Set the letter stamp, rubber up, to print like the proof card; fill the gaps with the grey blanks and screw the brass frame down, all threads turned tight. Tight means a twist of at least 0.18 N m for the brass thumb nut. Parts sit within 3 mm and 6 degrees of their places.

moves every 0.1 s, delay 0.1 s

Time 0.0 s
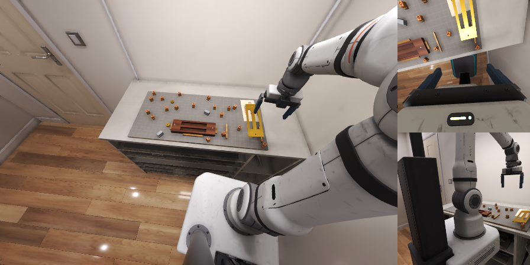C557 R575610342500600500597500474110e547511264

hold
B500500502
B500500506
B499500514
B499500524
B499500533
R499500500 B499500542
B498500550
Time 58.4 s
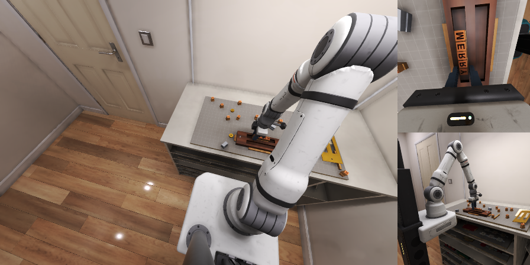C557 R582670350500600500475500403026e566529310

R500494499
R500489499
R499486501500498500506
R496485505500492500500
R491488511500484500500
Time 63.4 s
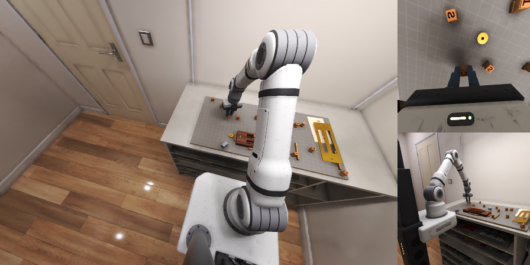C557 R549665389500600500599500517018e547537324

R523486477500487500500
R533492467500481500500
R541497459499477500500
R545499455499474500500
R547500454500473499500
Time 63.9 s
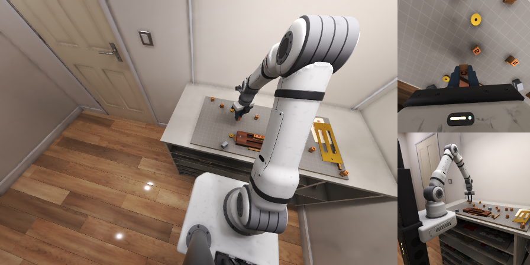C557 R564659373499600500589501546018e556529313

R547500453500472499500
R547500453500472499500
R547500453499472500500
R547500454499473499500
R544500457500475499500
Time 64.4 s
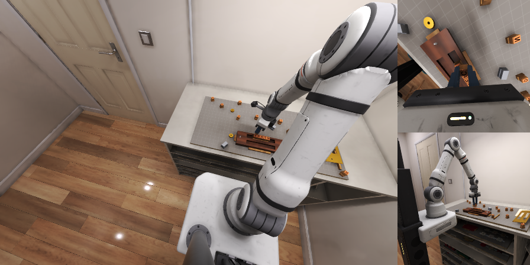C557 R589660349499600500555501583018e567524300

R538501462500477499500
R529504471499483500500
R519507482499489500500
R510511491500494499500
R503512497
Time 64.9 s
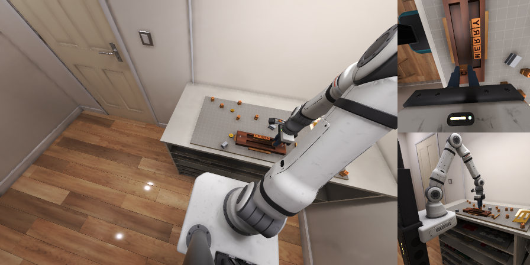C557 R604662333499600500527501596018e575524295

R501510500
R500506501
R500503500
R500502500
R500501500
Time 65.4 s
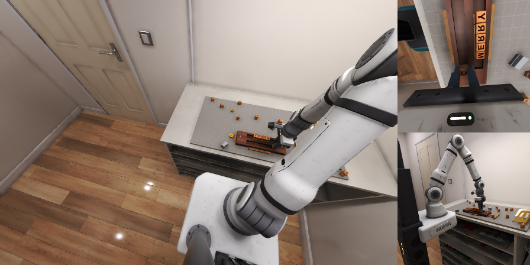C557 R605665333500600500526500597018e577526297

hold
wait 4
R500500500
R500502500
R500504500
R500505500
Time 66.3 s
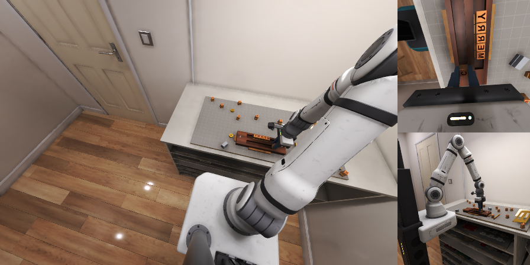C557 R605666333500600500526500597018e577526298

R501505499
R501506499
R501506500
R500505500
hold
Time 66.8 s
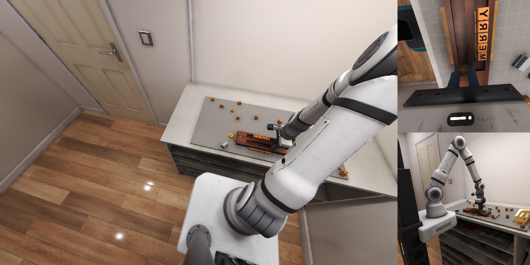C557 R605669333500600500526500597018e579528300

hold
R500500500500500500510
R500500500500500501508
hold
R500500500500500500500
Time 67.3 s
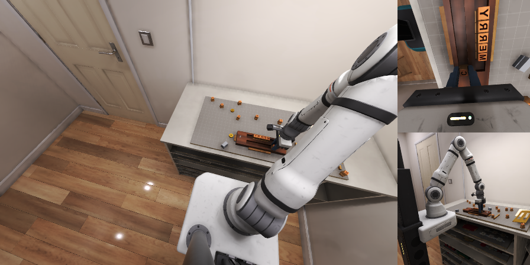C557 R605670333499600500526500597028e579528300

hold
R500498500
R500495500
R500491500
R498488501500500500506
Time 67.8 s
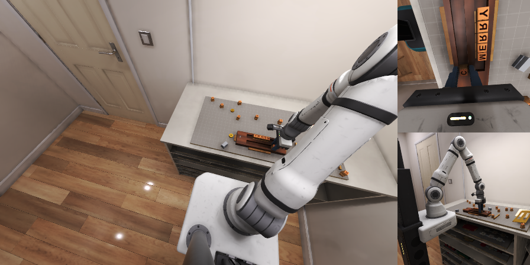C557 R605668333499600500526500597026e578527299

R494488507500502500500
R488489514500505500500
R479493526500509500500
R470497537500513500500
R464499546500515500500
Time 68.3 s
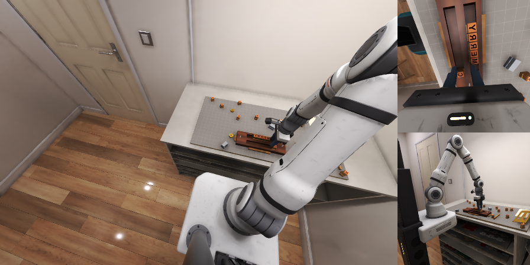C557 R598663341500600500535500594032e571526301

R460500550500516500500
R458500551500517501500
R458500552500518501500
R459499552501518500500
R458500552501518500500
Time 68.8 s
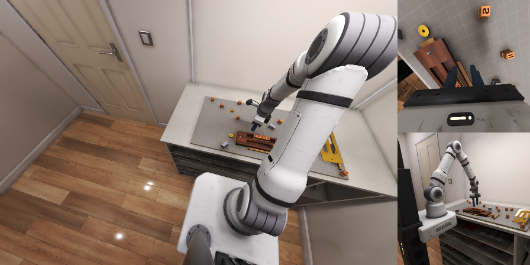C557 R577663367500600499562501579032e560531315

R458500552500517501500
R459500552500517501500
R459500552501518501500
R458500551501518500500
R458499551501517500500
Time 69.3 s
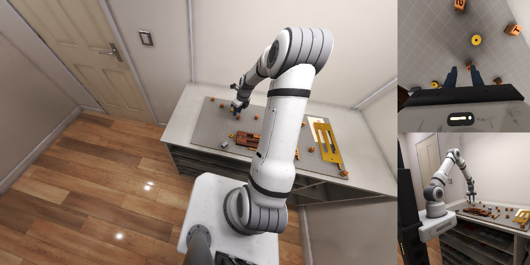C557 R556663395500600499583501555032e549542329

R458500551500517500500
R459500551500518501500
R460500551501517501500
R463501546501516500500
R468502539501514500500
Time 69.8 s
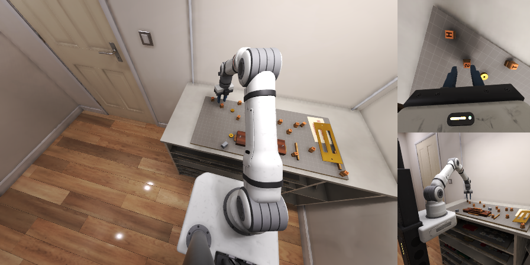C557 R534663421500600499596501527032e538560342

R478505528501510500500
R487507517501505501500
R494506508500502501500
R498504503500501500500
hold
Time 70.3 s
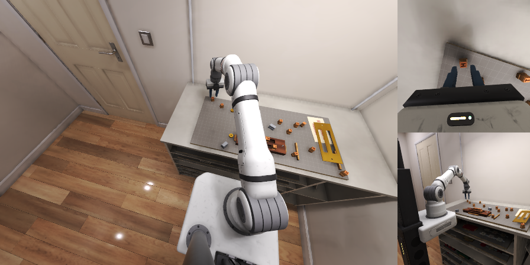C557 R525666432499600499599501514032e535571348

R500501500
hold
hold
hold
R500501499
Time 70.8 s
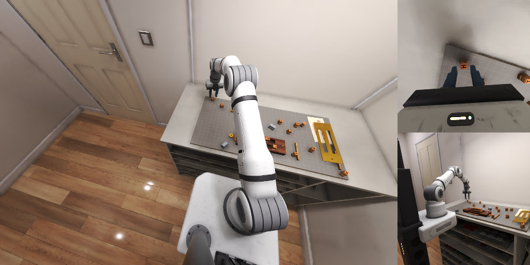C557 R525667432500600499599500514032e535571348

R500504499
R500507500
R500510500
R500512500
R499512499
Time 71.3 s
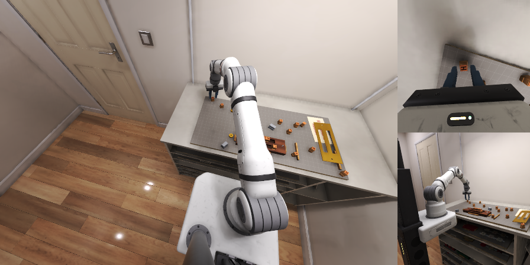C557 R525670432500600499599500514032e535573348

R499509500
R500505500
hold
hold
R500500500500499500468
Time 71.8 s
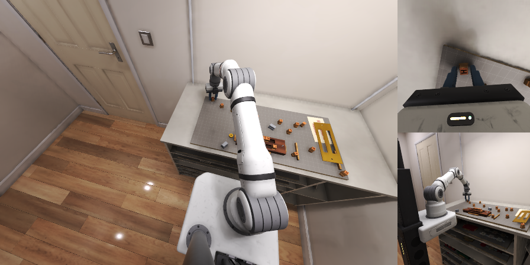C557 R525673432500600500599500514032e534575349

hold
hold
hold
hold
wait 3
R500496499
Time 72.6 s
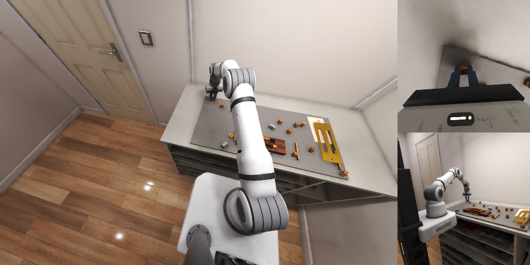C557 R525673432500600499599500515018e534575349

R500492499
R500486500
R500481500500501500500
R502477498500502500500
R505477493500504500500
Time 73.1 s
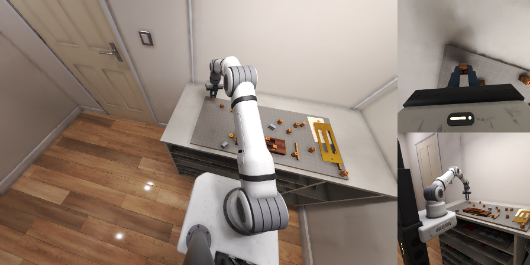C557 R526666432500600500599500514018e535570347

R512480483500509500500
R520486473500515500500
R530492462500522500500
R536496454500527500500
R540499448499529500500
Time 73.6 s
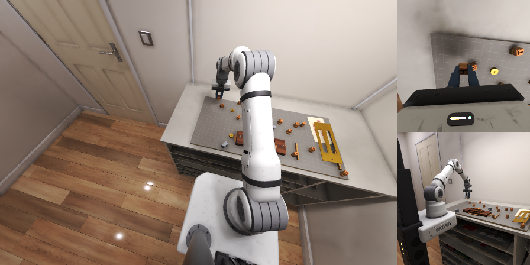C557 R538660416500600500598501482018e541552337

R540500447499530500500
R541500447499531500500
R541500447500531500500
R541499446500531500500
R541500446499531500500
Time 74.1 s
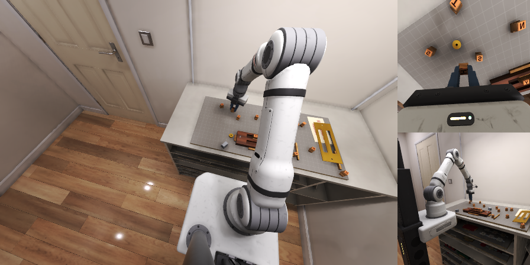C557 R559660388499600501574501432018e552536322

R541500447499530500500
R541500447499530500500
R541500447499531500500
R540500447499531500500
R540500448499530500500
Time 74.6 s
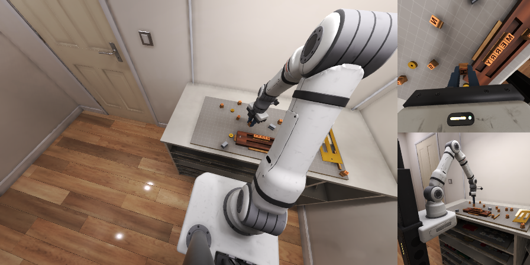C557 R580660360498600500526501403018e562527307

R540500448499530499500
R538500451499528499500
R534500457499525499500
R525503468499518500500
R517506480500512500500
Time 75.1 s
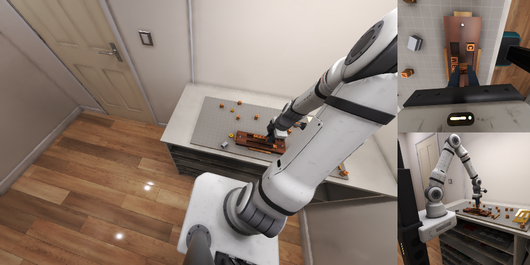C557 R598660337499600500479500402018e571523296

R508510491
R503511497500502499500
R501510500
R500507500
R500504500
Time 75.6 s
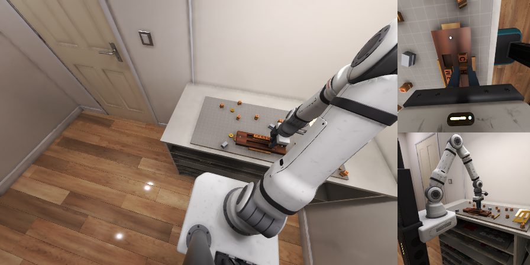C557 R600665334499600500474500403018e574525298

hold
hold
R500500500
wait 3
R501501500
R502503500
R502505500
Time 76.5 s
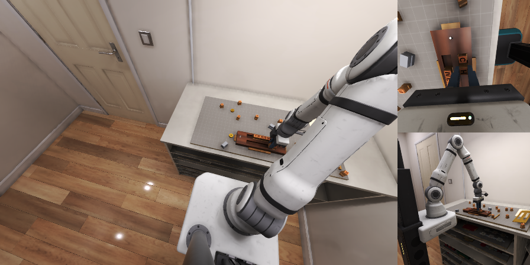C557 R600666334499600500474500403018e575525298

R502505500
R501505500
R501505500
R500506499
R500506499
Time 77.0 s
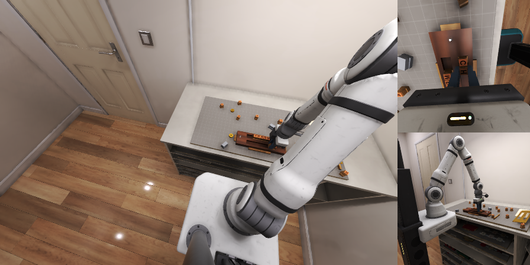C557 R601669334499600500474500403018e577527300

R500505500
hold
hold
R500500500500500500510
R500500500500500500508
hold
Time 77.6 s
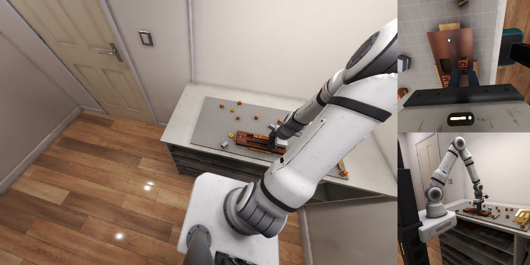C557 R601670334499600500474500403021e577528301

hold
hold
R500498500
R500495500
R500491500
R501487499500499500506
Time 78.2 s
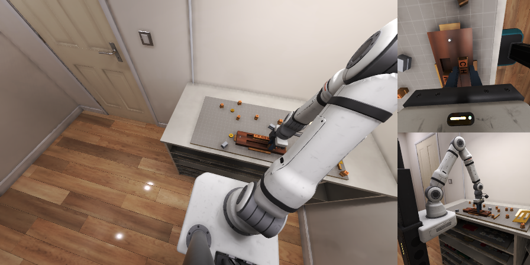C557 R601669334499600500474500403026e576527300

R505486497500496500500
R510486496500492500500
R521490491500483500500
R534495485500472500500
R547499479500462500500
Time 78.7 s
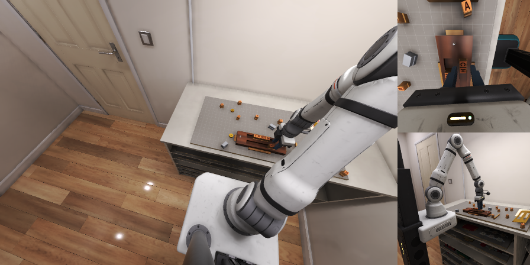C557 R605663332500600500487500401032e576524295

R555500476500455500500
R559500474499451500500
R561500473499450499500
R561500473500449499500
R561500473500449499500
